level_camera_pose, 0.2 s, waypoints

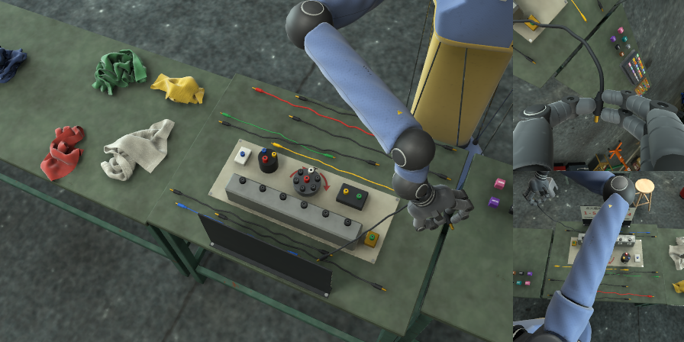R 377 1288 520, 51 86 1, 83 -49 27, 7, tips 0 -15 158, 15 14 160, -15 14 160. Base. Camera 2623, -8 88 47, 100 9 0
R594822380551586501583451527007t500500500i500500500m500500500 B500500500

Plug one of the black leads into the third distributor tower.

R597815394556583502582444513000t500507496i500493497m500493497
